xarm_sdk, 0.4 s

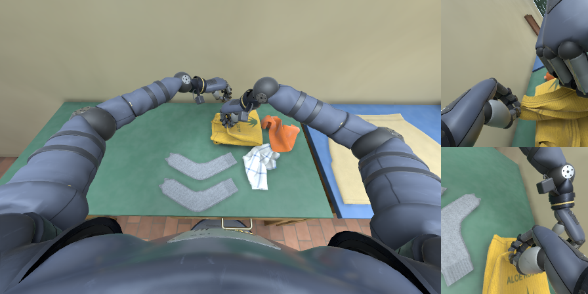R 518 -13 939, -2 -2 -100, 47 88 -3, 0, tips 16 46 122, 22 59 126, 5 51 123, -12 51 122, -28 53 110. L 677 5 940, 20 -39 -90, -43 79 -44, 0, tips 17 -44 122, 21 -57 126, 4 -53 124, -12 -51 122, -28 -52 109. Base. Head 3 58. Camera 119 3 1410, 53 3 -85, 5 -100 0
right.set_servo_cartesian([518.4, -12.8, 938.9, -178.3, -0.2, 151.9])
right.set_gripper_position(0)
right.move_thumb(16.2, 46.2, 121.5)
right.move_index(22.1, 59.3, 125.9)
right.move_middle(4.5, 51.5, 122.8)
right.move_ring(-12.4, 51.2, 121.7)
right.move_little(-28.0, 53.5, 109.5)
left.set_servo_cartesian([677.0, 5.4, 940.2, -154.2, -0.1, -151.9])
left.set_gripper_position(0)
left.move_thumb(16.8, -44.3, 121.9)
left.move_index(20.6, -57.2, 125.5)
left.move_middle(3.9, -53.1, 123.9)
left.move_ring(-12.3, -50.8, 121.8)
left.move_little(-27.6, -52.5, 109.2)
base.move(0.0, 0.0, 0.0)
head.move(3.0, 58.1)

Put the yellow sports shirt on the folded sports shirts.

right.set_servo_cartesian([517.1, 6.0, 912.7, -176.8, 0.1, 151.9])
right.set_gripper_position(4)
right.move_thumb(17.7, 57.4, 116.6)
right.move_index(20.5, 45.8, 120.6)
right.move_middle(4.6, 51.9, 123.4)
right.move_little(-27.9, 53.5, 109.5)
left.set_servo_cartesian([675.8, 25.4, 913.0, -155.0, -0.3, -152.4])
left.move_thumb(17.0, -57.1, 115.9)
left.move_index(20.0, -44.9, 120.6)
left.move_middle(4.1, -50.5, 122.7)
left.move_ring(-12.3, -51.6, 121.8)
left.move_little(-27.6, -52.4, 109.2)
head.move(2.8, 58.1)
